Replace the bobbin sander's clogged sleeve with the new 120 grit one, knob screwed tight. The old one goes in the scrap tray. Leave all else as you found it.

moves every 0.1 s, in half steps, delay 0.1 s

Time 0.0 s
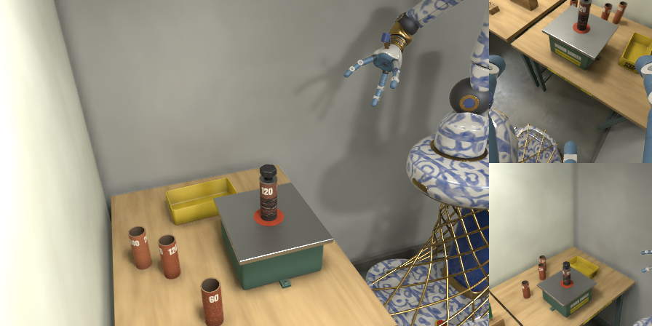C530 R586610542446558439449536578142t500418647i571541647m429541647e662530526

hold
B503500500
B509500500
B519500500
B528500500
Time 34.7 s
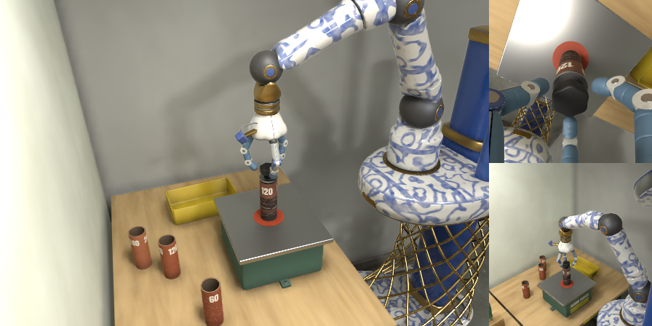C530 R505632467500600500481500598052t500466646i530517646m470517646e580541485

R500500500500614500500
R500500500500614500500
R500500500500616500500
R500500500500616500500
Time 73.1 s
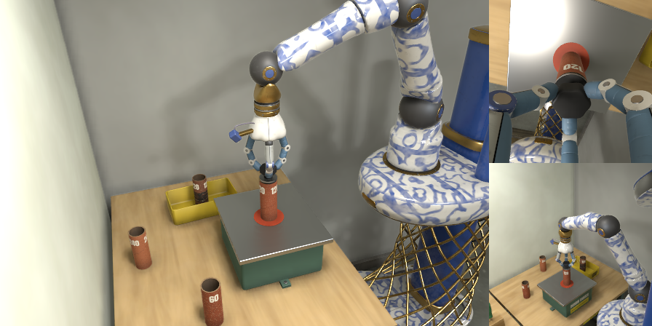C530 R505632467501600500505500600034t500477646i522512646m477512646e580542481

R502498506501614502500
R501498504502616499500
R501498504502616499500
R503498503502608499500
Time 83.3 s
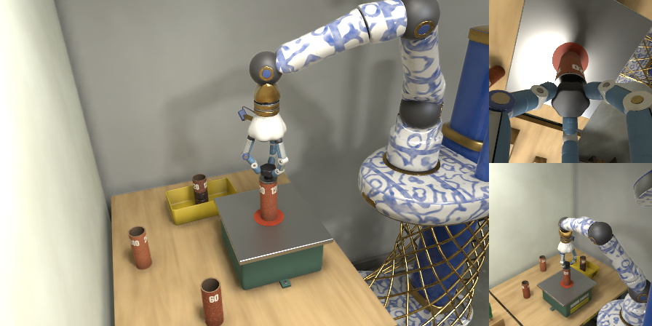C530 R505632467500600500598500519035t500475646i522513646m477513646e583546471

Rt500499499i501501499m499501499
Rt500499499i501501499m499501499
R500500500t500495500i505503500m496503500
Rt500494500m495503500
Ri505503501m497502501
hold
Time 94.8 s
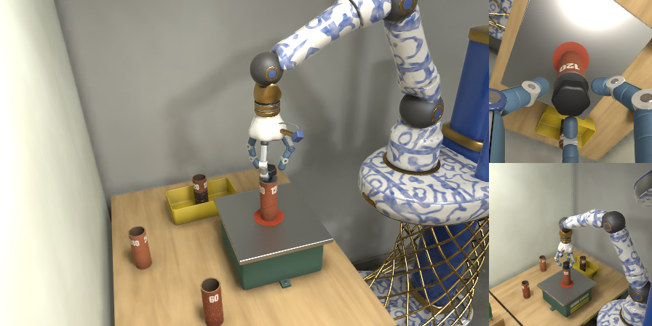C530 R505633468500600499408500461052t500466647i530517646m471517647e577540491

R500500500500384500500
R500500500500386500500
R500500500500386500500
R500498500500384500500
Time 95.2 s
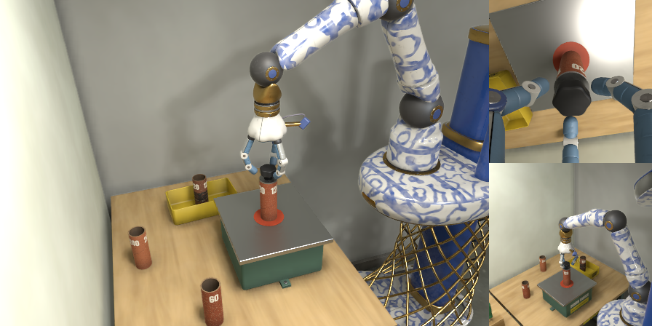C530 R505633468500600499468500405052t500466647i530517646m471517647e576540493

R500498500500384500500
R500500500500386500500
R500500500500386500500
R500500500500386500500
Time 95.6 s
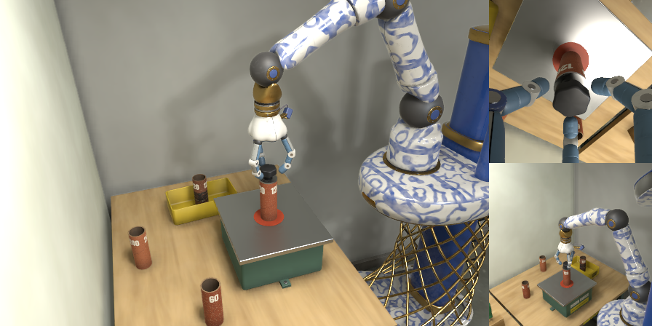C530 R505633467500600500549500413052t500466647i530517646m471517647e575540497

R500500500500386500500
R500500500500384500500
R501500502500384500500
R501500502500410500500
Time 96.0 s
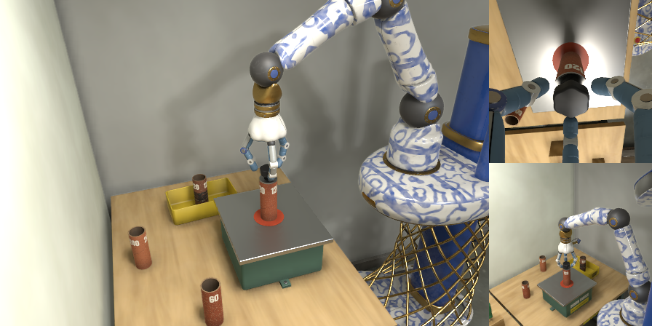C530 R505633467500600500597500478052t500466647i530517646m471517647e574540500

R500500500500456500500
R500500500500488500500
hold
hold
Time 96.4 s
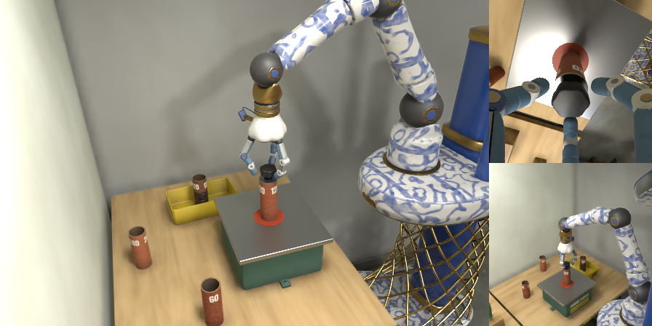C530 R505633468500600500598500519052t500466647i530517646m471517647e573540502

Rt500505500i496498500m504497500
hold
Rt500505500i496498500m504497500
Rt500505500i496498500m504498500
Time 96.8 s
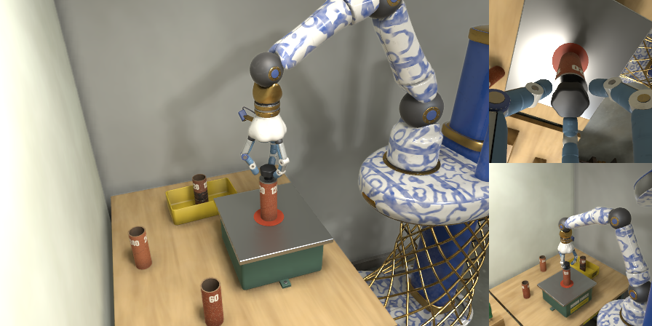C530 R505633468500600500598500518044t500470647i527515646m474515647e573540502

Rt500505500i496498500m504498500
Rt500505500i496498500m501500500
Rt500500499i496498501
Rt500507498i493496498m508495497
Rt500519492i480488489m524486488
Rt500525488i472484482m531482482
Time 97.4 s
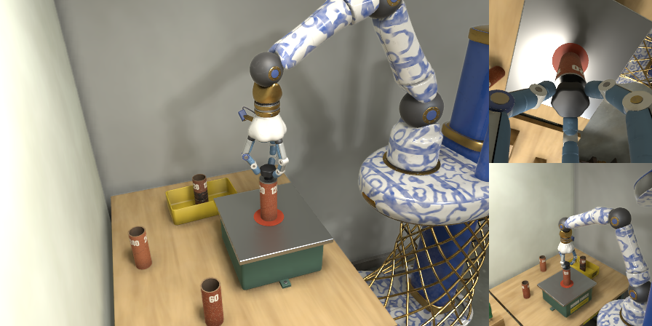C530 R505633468500600500598500518036t500474647i522513647m476514647e573540502

R500498500500524500500
R500498500500566500500
R500498500500596500500m528483483
R500498500500608500500t500524488i471484482m530481481
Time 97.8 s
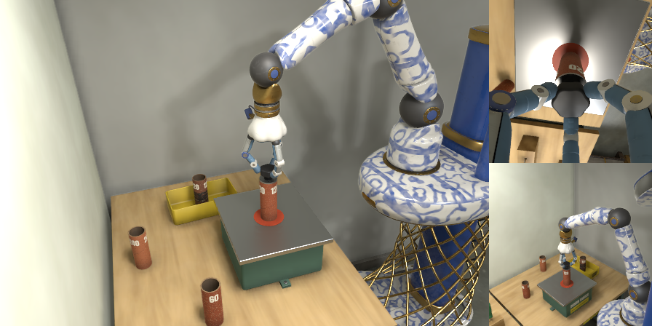C530 R505633468500600500599500488034t500476646i522512646m478514646e573540501

R500498500500610500500t500527486i468482478m533479477
R500498500500610500500t500530483i465481474m536477473
R500498500500610500500t500531482i463480472m537477472
R500498500500610500500e507500478
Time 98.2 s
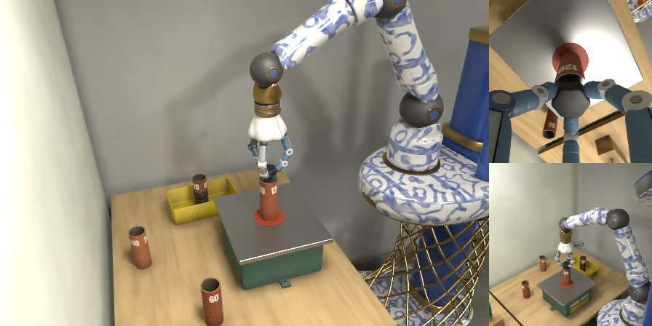C530 R505633468500600499561499421034t500476646i522512646m478514646e574540498

R500498500500610500500m537476472
R497498499502610499500
R498498501502610499500
R498498501500610500500
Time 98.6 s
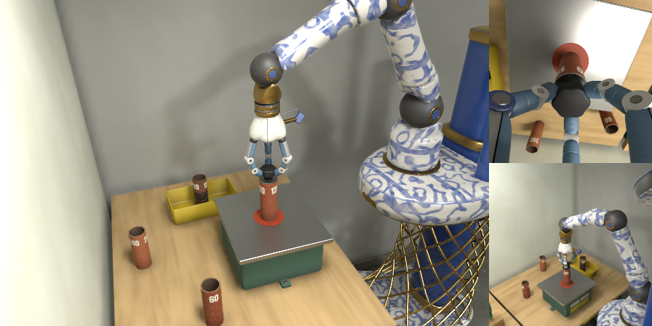C530 R505633468501600500485500401034t500476646i522511646m479514646e576540494

R498498501501608502500
R498498501501610502500
R498498501500610500500i462482472m536476472
R498498501500610500500
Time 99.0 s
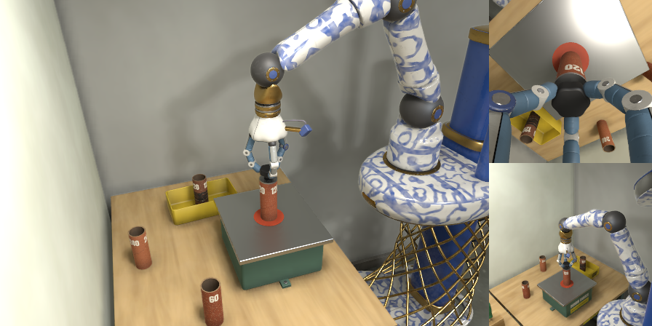C530 R505633467500600500419500441034t500476646i522511646m479514646e577540491

R498498501500610500500
R499498503500610500500
R497498503500608500500
R499498503502610499500
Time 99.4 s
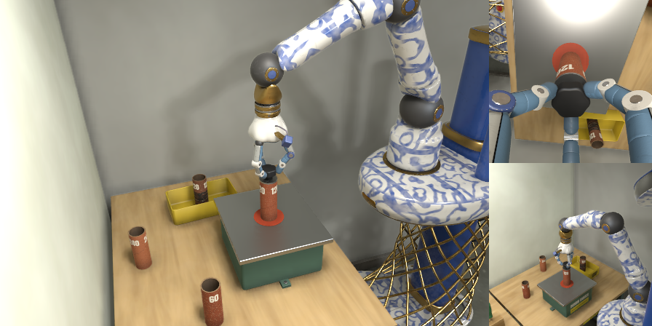C530 R505633467500600499401500516034t500476646i522512646m478514646e578540488

R499498503502604499500m535475472
R499498503500590500500
R499498503501572502500i461484472
R499498503500554500500
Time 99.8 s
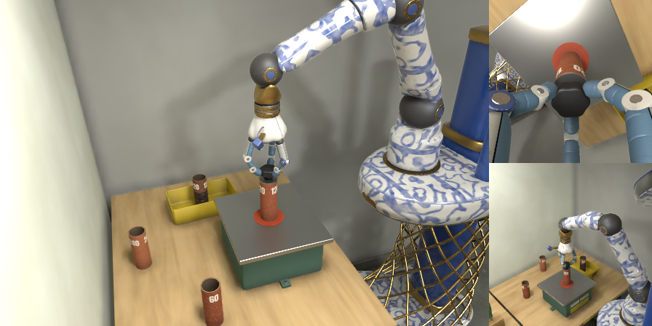C530 R505633467500600499435501576034t500476646i522511646m479514646e579541485

R499498504500536500500
hold
hold
hold
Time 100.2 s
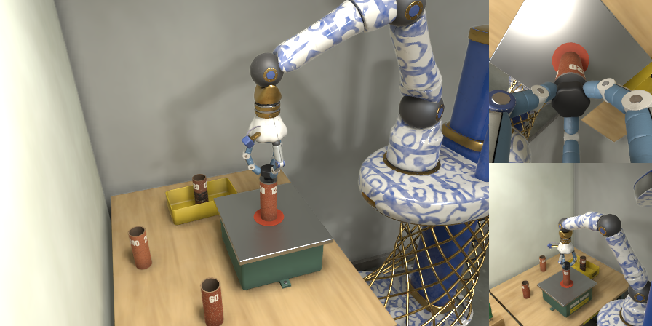C530 R505633467500600499452500588034t500476646i522511646m479514646e579541484

R499498503502514499500
R499498503502528499500m534473472e504504488
R499498504500532500500
R499498504500530500500i460484472
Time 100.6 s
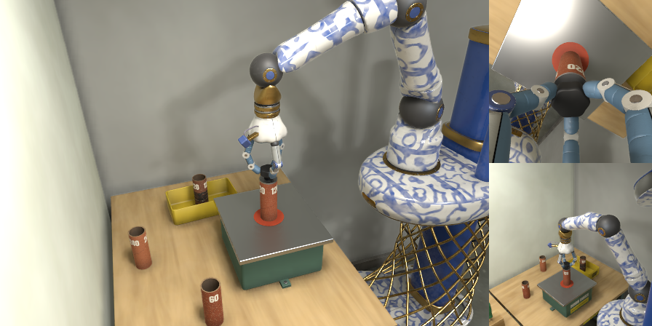C530 R505633467500600500464500593033t500476646i522511646m479514646e580542483

R499498504500520500500
hold
Rt500531483i460485471
hold
R499498503500504500500
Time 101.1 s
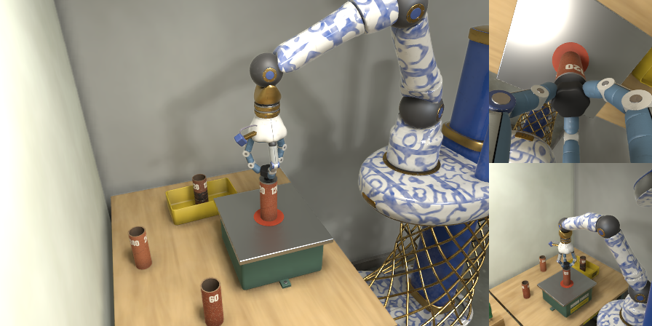C530 R505633467500600500474500597033t500476646i522511646m479514646e580542482

R499498503500516500500
R499498504500528500500
R499498504500534500500i459486471m533472472
R499498503502532499500
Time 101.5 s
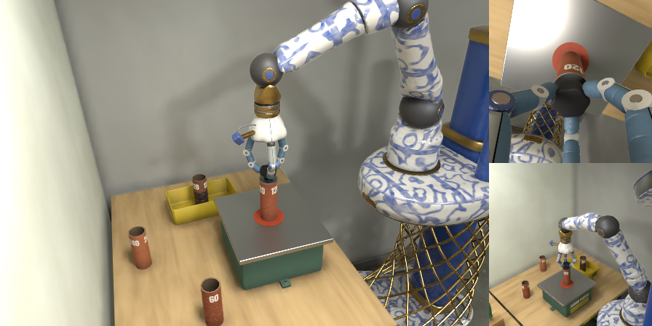C530 R505633467500600499486501599033t500476646i522510646m479514646e580542482

R499498503502522499500
Ri458488471m532470472
hold
hold
Rt500517493i476491488m520484488
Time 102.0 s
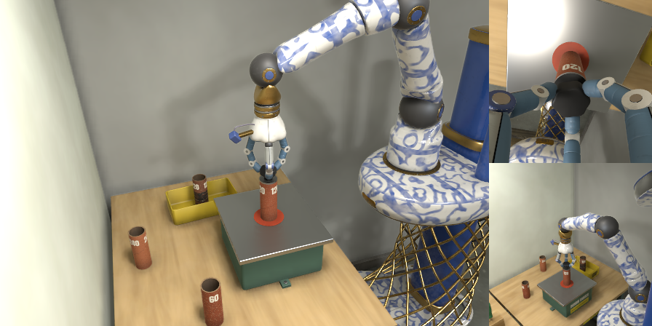C530 R505633467501600500497500600034t500476646i523510646m480515646e580542481

R499496504t500499500i499500500m501500500
Ri500501500m499500500
R499498503t500499500i500501500m498500500
Rt500500499i500502499m498500499
Rt500499499i501502499m498501499
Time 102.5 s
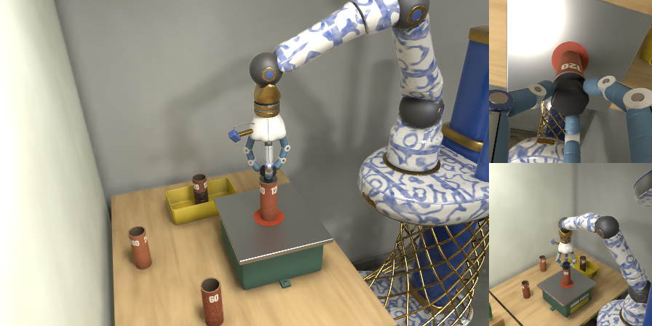C530 R505633467501600500498500600039t500472647i525510647m478516647e580542481

Rt500492500i507507500m493503500
Rt500485500i511509501m488505501
Rt500485500i511509501m487505501
Rt500492500
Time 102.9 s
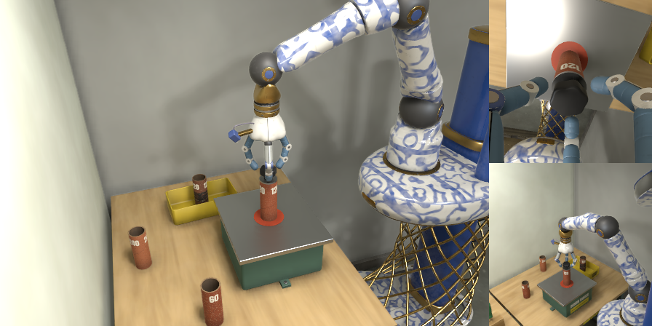C530 R505633468501600500499500600059t500461647i533517647m469519647e580542481

hold
hold
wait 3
R500498500
R500488500
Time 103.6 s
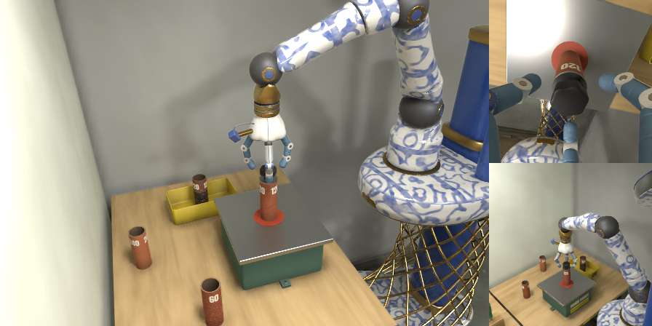C530 R505633468501600500498500600071t500456646i538521647m463522647e580542481

R500472500
R503452501499500503500
R508432504498500507500
R518422508495502515500
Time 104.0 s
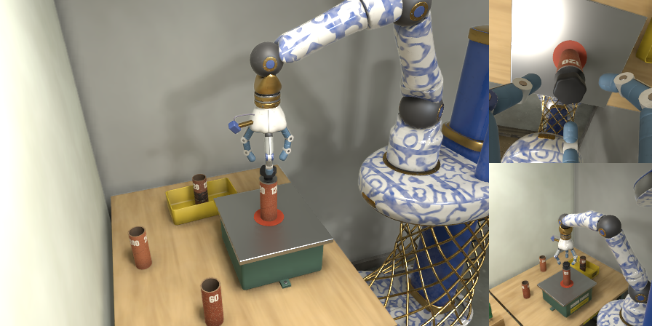C530 R505625468499600500498500600071t500456646i538521647m463522647e582541482

R530426513491502522500
R537438514489500527500
R538452516490500527500
R532466512491500522500
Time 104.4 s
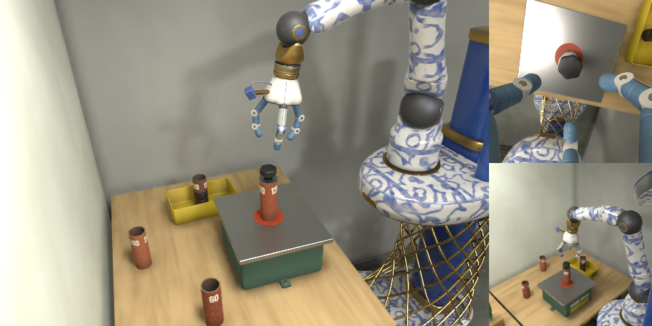C530 R511611470482598493498507600071t500456647i538521647m463522647e596533496

R524478508493500517500
R515486505496498512500
hold
R500500500500500500500
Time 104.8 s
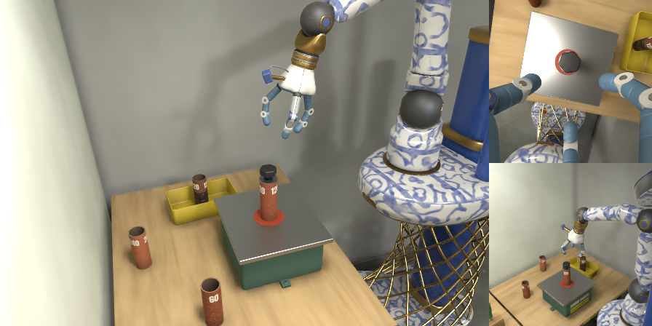C530 R515606472471595489497511599071t500456647i538521647m463522647e606530511

R499500498
hold
hold
hold
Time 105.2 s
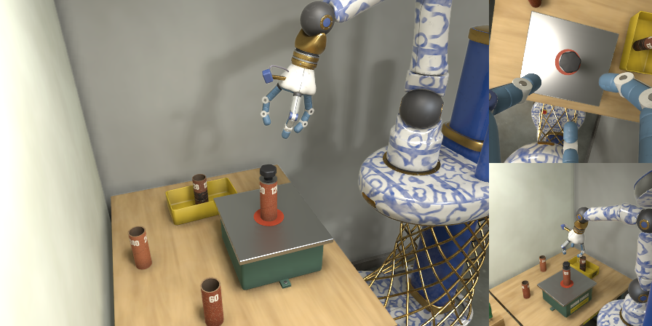C530 R515606472471595489497511599071t500456647i538521647m463522647e606530511

hold
hold
hold
hold
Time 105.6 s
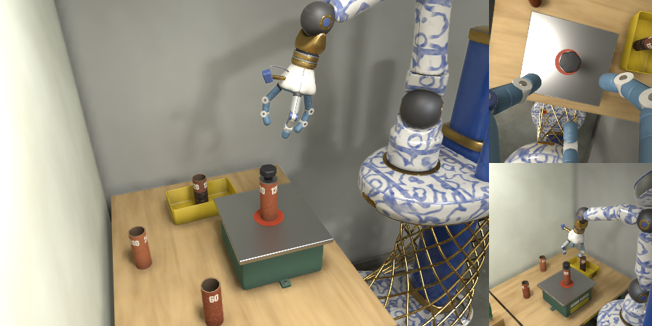C530 R515606472471595489497511599071t500456647i538521647m463522647e606530511

hold
hold
hold
hold
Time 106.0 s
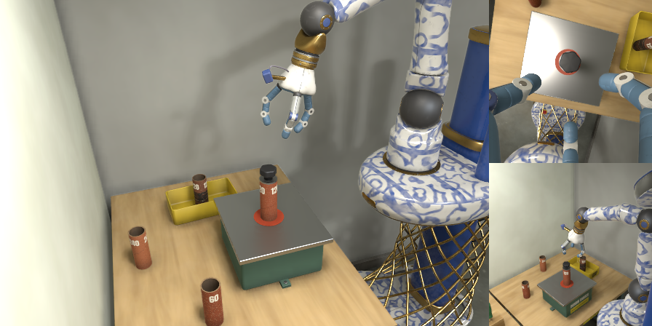C530 R515607472471595489497511599071t500456647i538521647m463522647e606530511

done
